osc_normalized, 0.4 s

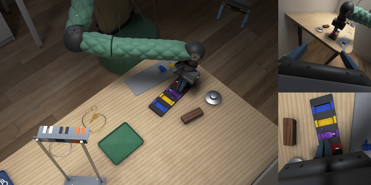R 848 -425 791, 0 -34 -94, -100 -3 1, 3. L 815 -32 897, 29 -88 -38, -92 -37 15, 110. Camera 1288 -1071 1963, -40 36 -84, 71 70 -4

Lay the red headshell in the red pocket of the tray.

[-0.002, -0.009, -0.029, 0.000, 0.000, -0.001, 1.00, 0.000, -0.004, 0.000, 0.000, 0.000, -0.001, -1.00]
